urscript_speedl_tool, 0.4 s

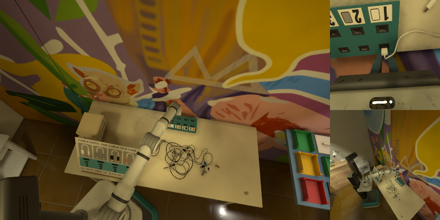R 145 1382 730, 3 96 27, -99 -1 15, 14. Base. Camera 2194, 5 87 49, 100 -6 0

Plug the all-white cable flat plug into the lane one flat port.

speedl(in_tool([0.000, -0.003, 0.002, 0.00, 0.00, 0.00]), a=5)
rq_move(254)
set_base([0.000, 0.000, 0.000])
